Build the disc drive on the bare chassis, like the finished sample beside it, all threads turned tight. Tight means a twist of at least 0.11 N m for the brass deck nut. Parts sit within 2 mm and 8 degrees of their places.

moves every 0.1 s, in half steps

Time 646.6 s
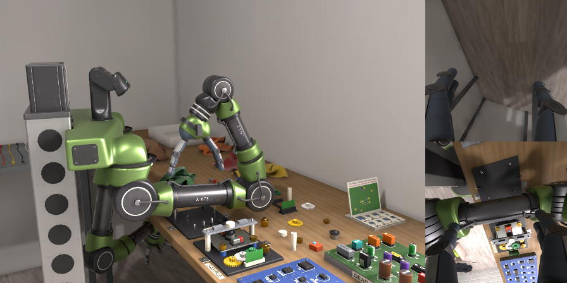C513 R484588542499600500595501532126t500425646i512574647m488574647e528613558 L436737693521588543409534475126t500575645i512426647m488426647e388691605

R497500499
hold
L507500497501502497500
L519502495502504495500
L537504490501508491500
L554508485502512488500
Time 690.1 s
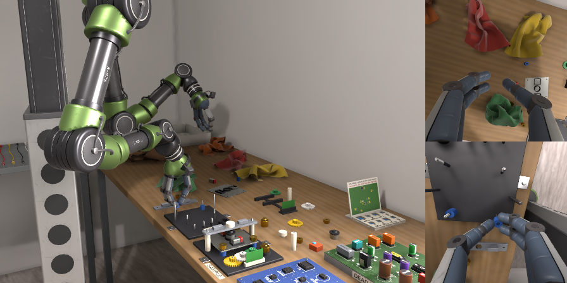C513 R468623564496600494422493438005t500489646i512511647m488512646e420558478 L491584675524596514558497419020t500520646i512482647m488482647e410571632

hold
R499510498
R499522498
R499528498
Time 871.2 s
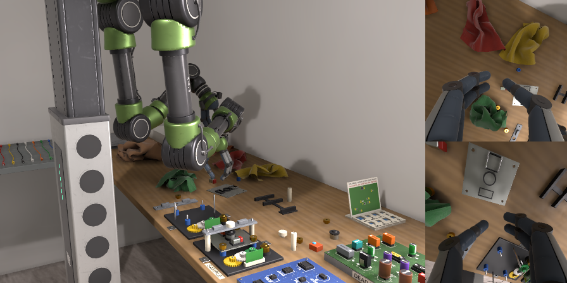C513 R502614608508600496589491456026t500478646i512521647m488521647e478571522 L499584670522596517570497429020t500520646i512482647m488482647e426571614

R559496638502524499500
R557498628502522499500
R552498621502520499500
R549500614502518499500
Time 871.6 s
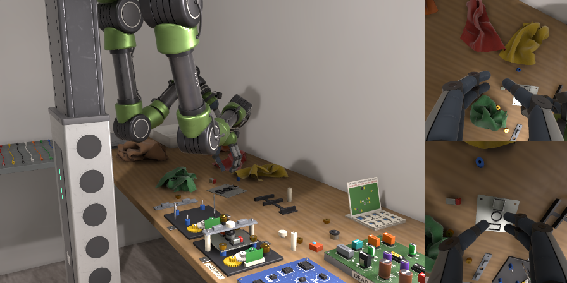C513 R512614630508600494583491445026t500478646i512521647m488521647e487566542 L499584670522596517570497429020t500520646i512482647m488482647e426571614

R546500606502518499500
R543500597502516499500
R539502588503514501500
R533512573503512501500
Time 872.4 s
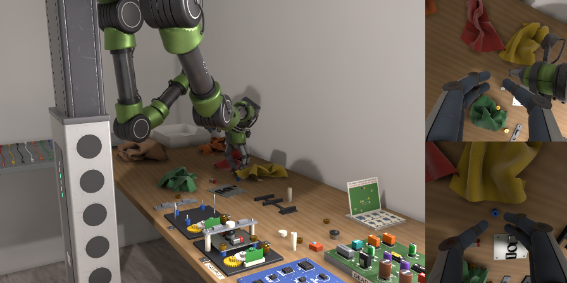C513 R521620653507600494575491435026t500478646i512521647m488521647e497551566 L499584670522596517570497429020t500520646i512482647m488482647e426571613

R499514498
hold
R499500498
hold
hold
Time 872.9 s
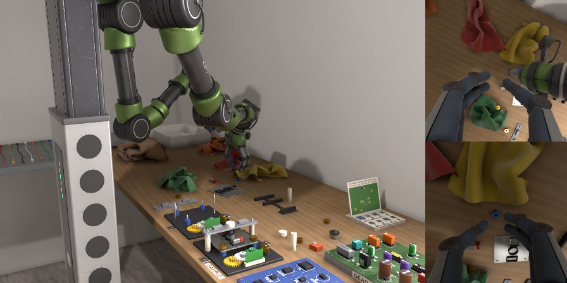C513 R521622653507600494575491435026t500478646i512521647m488521647e497551566 L499584670522596517570497429020t500520646i512482647m488482647e426571613

R499498498
R499500498
R501514497
R500530496
R500540496
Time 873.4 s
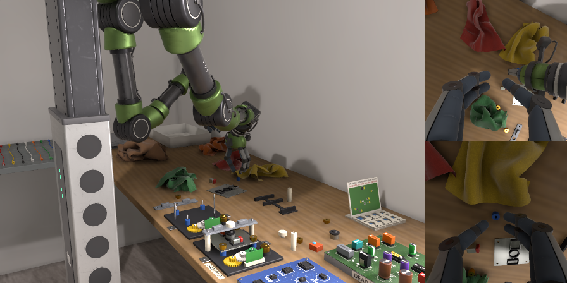C513 R521625653507600494575491435026t500478646i512521647m488521647e497550567 L499584670522596517570497429020t500520646i512482647m488482647e426571613

R500542496501502502500
R499536496
R499528498t500504500i500496500m500494500
R499516498t500505500i500495500
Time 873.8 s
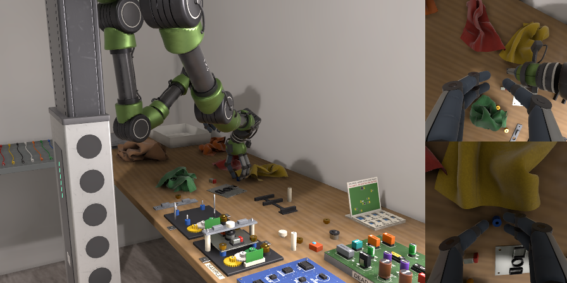C513 R521631653506600494575492434022t500480646i512520647m488519647e498548568 L499584670522596517570497429020t500520646i512482647m488482647e426571613

Rt500505500i500495500m500494499
Rt500505500i500495500m500493499
Rt500505500i500495500
Rt500505500i500495500m500495500
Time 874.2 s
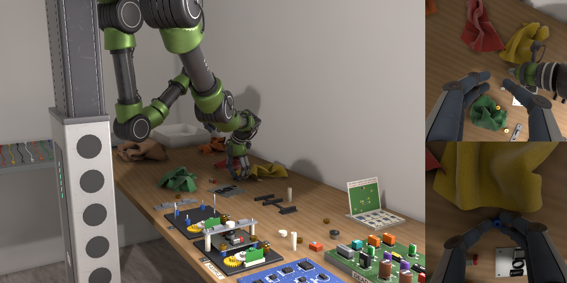C513 R521631653506600494575492434009t500486646i512514647m488512646e498548569 L499584670522596517570497429020t500520646i512482647m488482647e426571613

Rt500505500i500495500m500496500
Rt500503500i500495500m500495500
Rt500502499i500499499m500499499
Rt500505497i500497498m500497498
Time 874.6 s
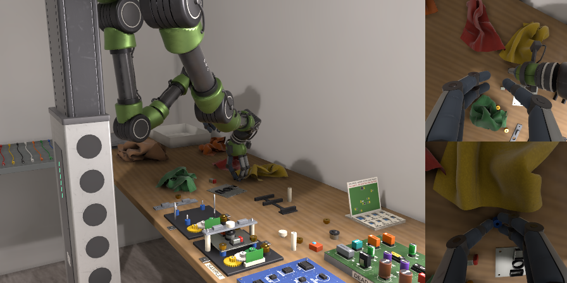C513 R521631653506600494575492434006t500487646i512512647m488510647e498548569 L499584670522596517570497429020t500520646i512482647m488482647e426571613

hold
Rt500505498i500496499m500496499
Rt500504499
hold
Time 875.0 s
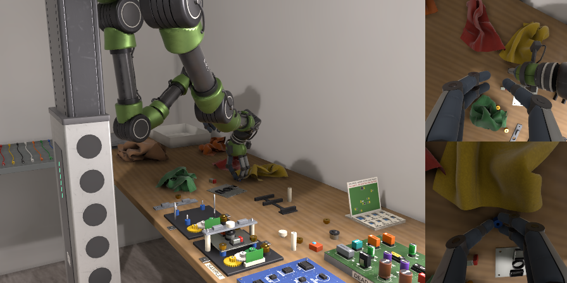C513 R521631653506600494575492434005t500488645i512511647m488510647e498548569 L499584670522596517570497429020t500520646i512482647m488482647e426571613

hold
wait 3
R500496496
hold
hold
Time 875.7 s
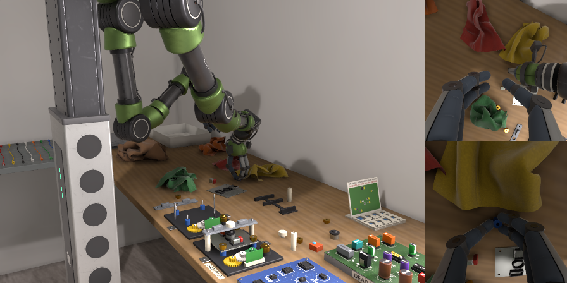C513 R521631653506600494575492434005t500488645i512511647m488510647e498548568 L499584670522596517570497429020t500520646i512482647m488482647e426571613

hold
R499480498
R499460496
R498434494
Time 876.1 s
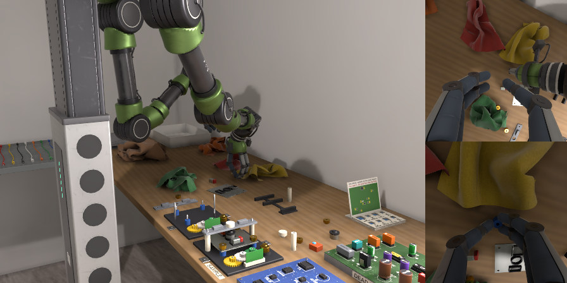C513 R522627653506600494575492434005t500488645i512511647m488510647e498549567 L499584670522596517570497429020t500520646i512482647m488482647e426571613

R496420489
R492422475
R489434461499502498500
R486450443499504498500
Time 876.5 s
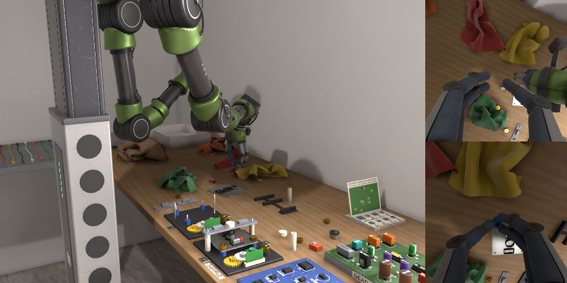C513 R520615649507600495574492434005t500488645i512511647m488510647e496554562 L499584670522596517570497429020t500520646i512482647m488482647e426571613

R481460430499506498500
R478470418498506501500
R475476409498508501500
R473482399498508501500
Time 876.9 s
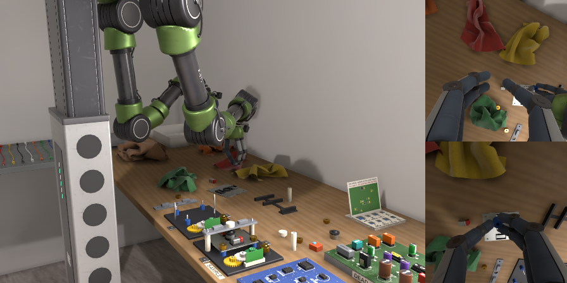C513 R517610636507600494572491431005t500488645i512511647m488510647e491561550 L499584670522596517570497429020t500520646i512482647m488482647e426571614

R470488391500508500500
R466492382499508498500
R465494372499510498500
R463496362497510499500
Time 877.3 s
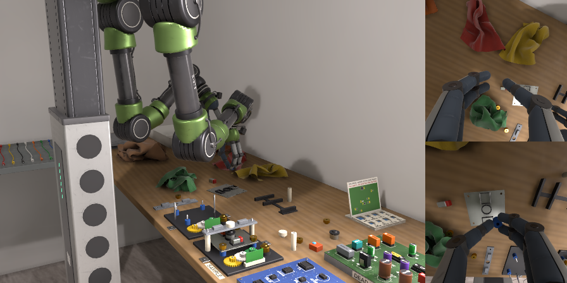C513 R512609616507600494568491427005t500488645i512511647m488510647e484568533 L499584670522596517570497429020t500520646i512482647m488482647e426571614

R461498352498512501500
R459500348498512501500
R457500347497512499500
R457500347497512499500
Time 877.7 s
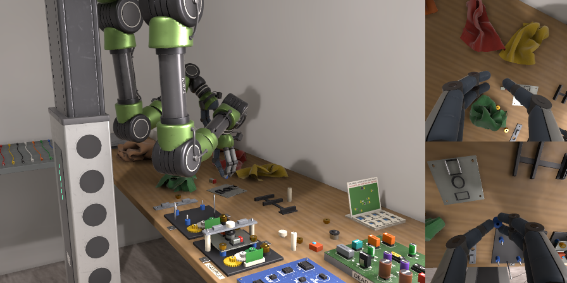C513 R506609592507600493563490423005t500488645i512511647m488510647e474572511 L499584670522596517570497429020t500520646i512482647m488482647e426571614

R458502349497512499500
R458506351499512498500
R460512356499510498500
R464528370497510499500
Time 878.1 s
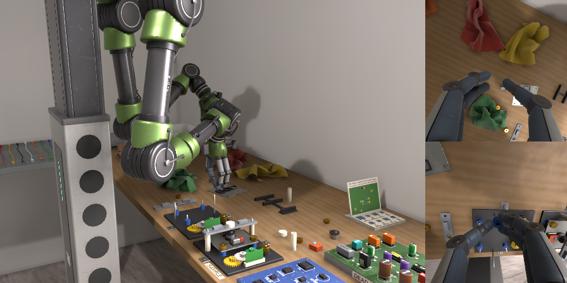C513 R500611567507599492558490419005t500488645i512511647m488510647e459568490 L499584669522596517570497429020t500520646i512482647m488482647e426571614

R470542391497508499500
R478548429
R487544462
R495530487
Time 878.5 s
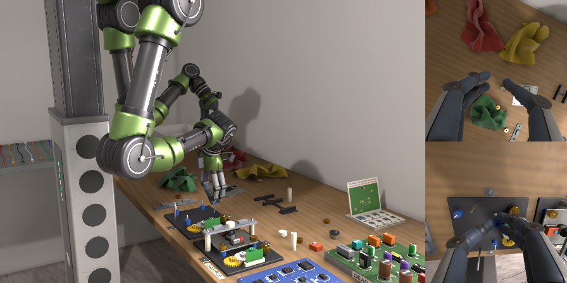C513 R496618556507599491555489418005t500488645i512511647m488510647e448562480 L499584669522596517570497429020t500520646i512482647m488482647e426571614

R499516496
hold
hold
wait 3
R500500500
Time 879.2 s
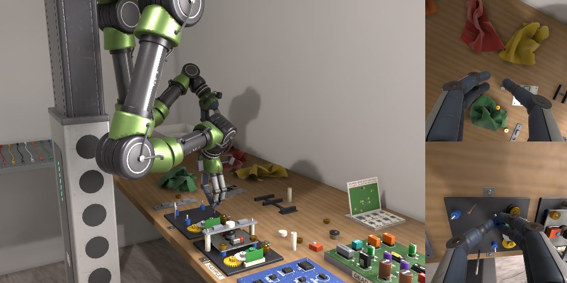C513 R497619556507599491555489418005t500488645i512511647m488510647e447562480 L499584669522596517570497429020t500520646i512482647m488482647e426571614

R498500501
hold
R498500501
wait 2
R500504500
R498510501
R498512501
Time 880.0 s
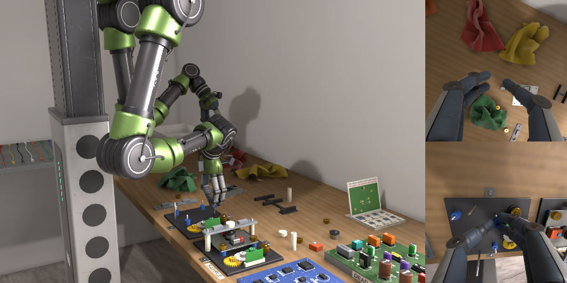C513 R496620556507599491555489418005t500488645i512511647m488510647e448562480 L499584669522596517570497429020t500520646i512482647m488482647e426571614

R498512501
R500512500
R499512498
hold
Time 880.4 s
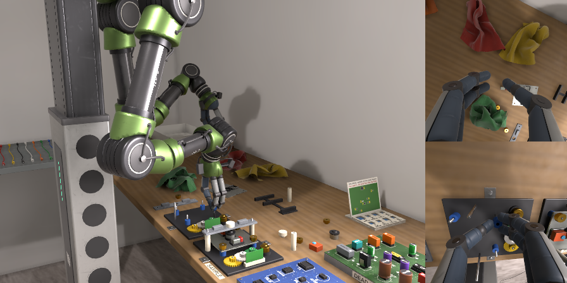C513 R497622556507599491555489418005t500488645i512511647m488510647e448562480 L499584669522596517570497429020t500520646i512482647m488482647e426571614

hold
hold
hold
R498510501
R498522501
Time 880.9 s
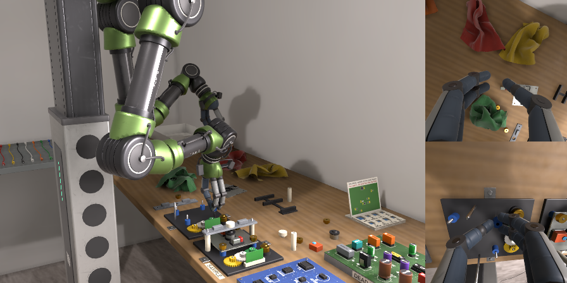C513 R496623556507599491555489418005t500488645i512511647m488510647e448562480 L499584669522596517570497429020t500520646i512482647m488482647e426571614

R498528501
R499526498
R499522498
R499518498t500503500i500497499
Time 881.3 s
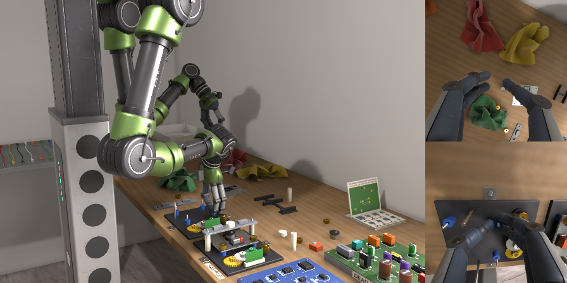C513 R496628556507599491555489418005t500488645i512511647m488510647e448562480 L499584669522596517570497429020t500520646i512482647m488482647e426571614

R498512501t500501500i500499500m500499500
Rt500499500i500501500m500501500
Rt500498499i500502500m500502500
Rt500497500i500503500m500503500
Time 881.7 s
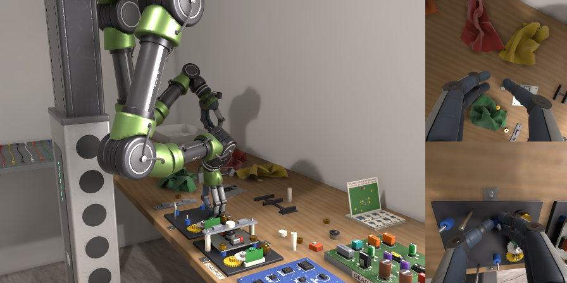C513 R496629556507599491555489418008t500487646i512513647m488512647e448562480 L499584669522596517570497429020t500520646i512482647m488482647e426571614

Rt500495500i500504500m500505500
R499500498t500495500i500506500m500507500
Rt500495500i500504500m500505500
Rt500496500
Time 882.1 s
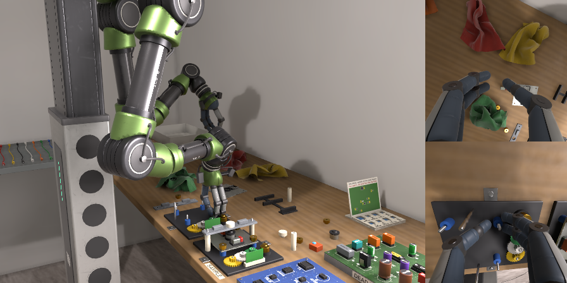C513 R496629556507599491555489418018t500482645i512518647m488518647e448562480 L499584669522596517570497429020t500520646i512482647m488482647e426571614

Rt500496500i500500499
hold
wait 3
R497474499t500489500i500509500m500509499
R499446503t500487500
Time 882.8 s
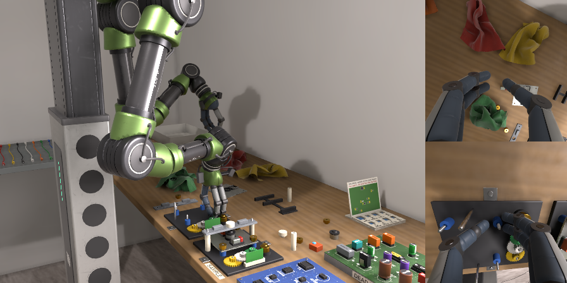C513 R496628556507599491555489418025t500477645i512519646m488520647e448562480 L499584669522596517570497429020t500520646i512482647m488482647e426571614

R501414514t500492500
R506398532502498499500t500499500m500503500
R513412566503496501500t500503500
R519442598503494503500
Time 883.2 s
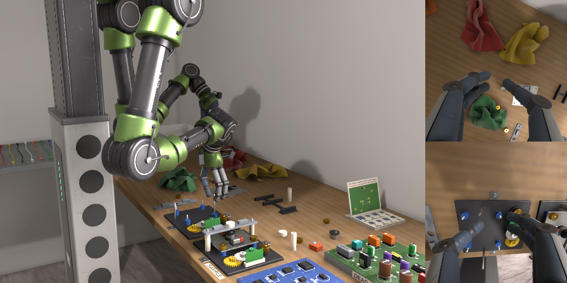C513 R497614561507599492556489418039t500470645i512527646m488527646e452564482 L499584669522596517570497429020t500520646i512482647m488482647e426571614

R526468625504492505500
R527484638504490505500
R527490644504490505500
R527494644507490506500
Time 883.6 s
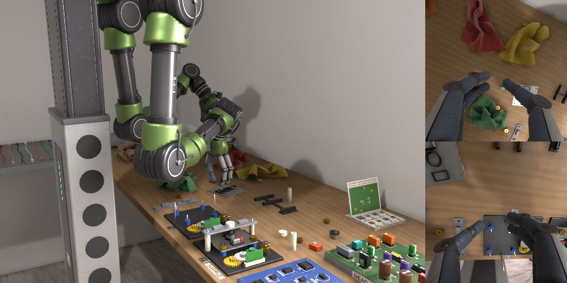C513 R502610582505600494560492421038t500472645i512527646m488527646e466570499 L499584670522596517570497429020t500520646i512482647m488482647e426571614

R528498646507490506500
R528500646507490506500
R528502642506490504500
R526508632506490504500
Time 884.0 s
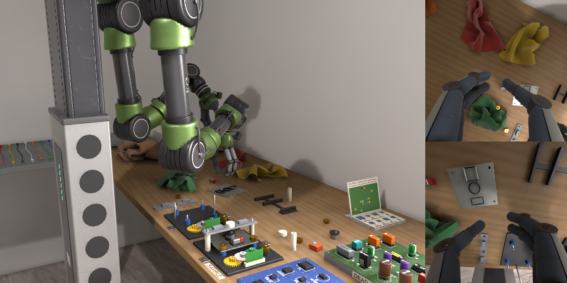C513 R506610607502600497565496424038t500472645i512527646m488527646e478571520 L499584670522596517570497429020t500520646i512482647m488482647e426571614

R520526606
R515544576505496502500
R508550542
R502542516
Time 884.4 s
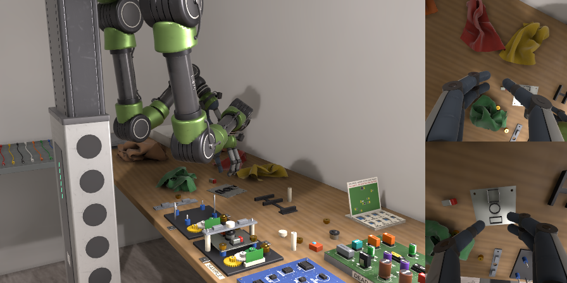C513 R509616622500600499567499426038t500472645i512527646m488527646e483569532 L499584670522596517570497429020t500520646i512482647m488482647e426571614

R500528504
hold
R499506498
hold
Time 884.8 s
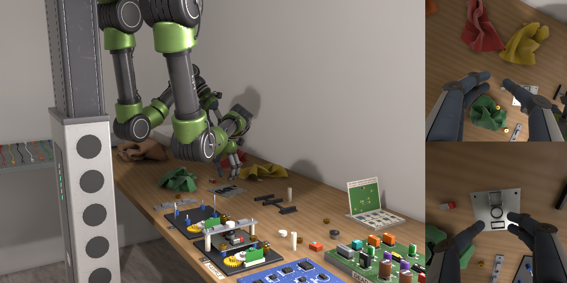C513 R509620623500600499568499426038t500472645i512527646m488527646e484569532 L499584670522596517570497429020t500520646i512482647m488482647e426571614

hold
hold
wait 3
R500498496
hold
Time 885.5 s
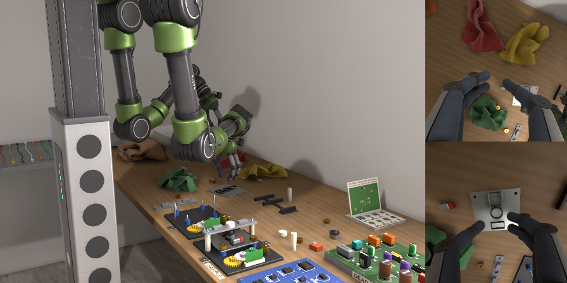C513 R509620623500600500568499426038t500472645i512527646m488527646e483569532 L499584670522596517570497429020t500520646i512482647m488482647e426571614

hold
hold
R499516498
R499532496500502500500
R499544496
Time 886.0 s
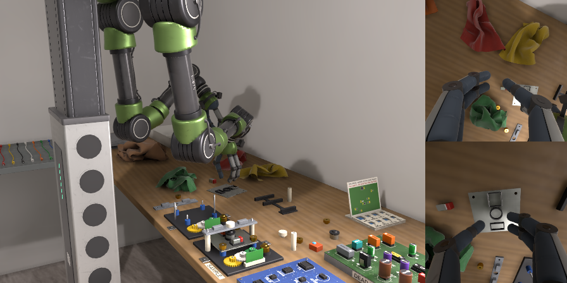C513 R509622622500600499567499426038t500472645i512527646m488527646e483569532 L499584670522596517570497429020t500520646i512482647m488482647e426571614

R499544496
R499538498
R499528498t500504500i500496500m500496500
R499516498m500495500
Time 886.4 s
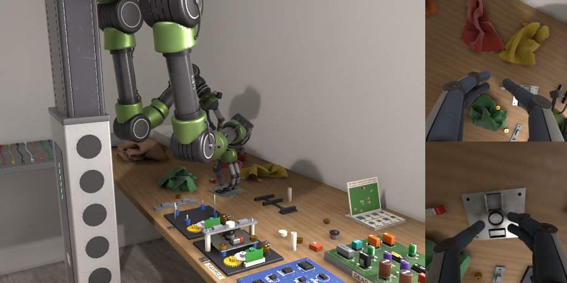C513 R509629622500600499567499426036t500473645i512526646m488526646e483569532 L499584670522596517570497429020t500520646i512482647m488482647e426571614

Rt500504500i500496500
Rt500504500i500496500m500495500
Rt500504500i500496500m500495500
Rt500504500i500496500m500495500
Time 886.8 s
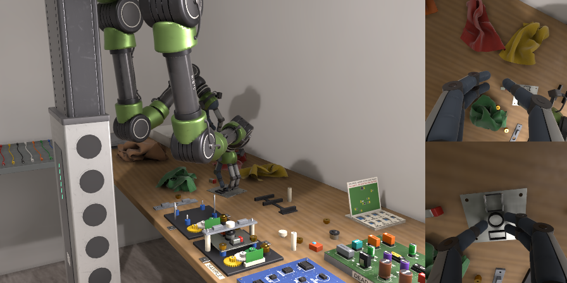C513 R509630622500600499567499426025t500478645i512521646m488520646e483569532 L499584670522596517570497429020t500520646i512482647m488482647e426571614

Rt500504500i500496500m500495500
Rt500504500i500496500m500495500
Rt500504500i500496500m500495500
Rt500504500i500496500m500495500
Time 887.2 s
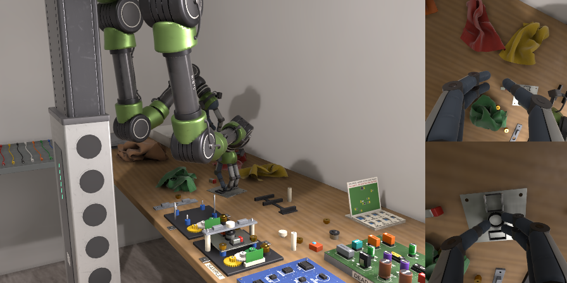C513 R509630622500600499567499426016t500483645i512517646m488515646e483569532 L499584670522596517570497429020t500520646i512482647m488482647e426571614

Rt500504500i500496500m500495500
Rt500504500i500496500m500499500
Rt500504500i500495500m500501500
Rt500508497i500494498m500493497
Rt500517492i500486494m500485494
Rt500521489i500483492m500482492
Rt500517492i500486494m500485494
Rt500518491i500485493m500484493
hold
Rt500520490i500484493m500483493
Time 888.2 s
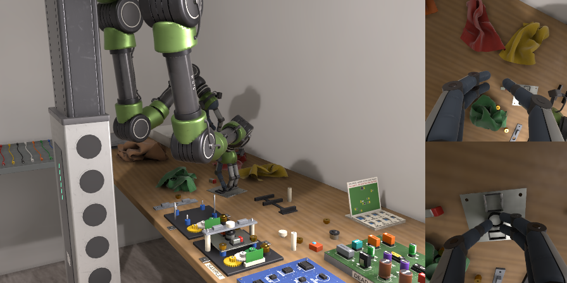C513 R509630622500600499567499426011t500485645i512514647m488513647e483569532 L499584670522596517570497429020t500520646i512482647m488482647e426571614

Ri500484492m500483492
Rt500521489i500483492m500482492
hold
R499488498t500522489i500482492m500481492
R499468498t500523488m500481491
R497436493499496498500i500481491
R493406483500490496500m500480491
